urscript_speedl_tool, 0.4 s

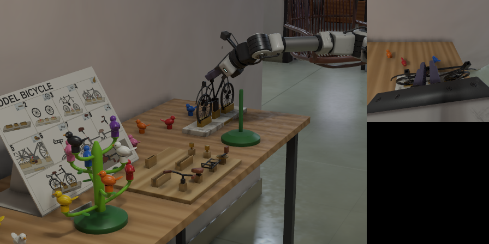R 82 461 1983, -64 53 55, 47 -29 83, 10. Camera 637, -1 30 95, 100 2 0

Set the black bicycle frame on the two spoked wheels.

speedl(in_tool([-0.030, -0.011, 0.020, 0.00, 0.00, 0.00]), a=5)
rq_move(255)
